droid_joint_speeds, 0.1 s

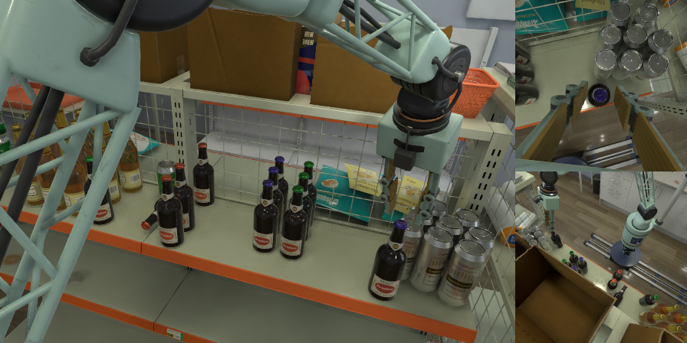R joints 66 25 88 6 49 -17, 410 -782 1230, 20 -26 -95, -79 -61 0, 52. Torso joints 91. Base. Camera -146 -315 1668, 85 -20 -49, -21 -98 4

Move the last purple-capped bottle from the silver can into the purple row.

[0.00, 0.07, 0.14, 0.02, -0.21, -0.03, 0.71, 0.000, 0.000, 0.000, 0.00]
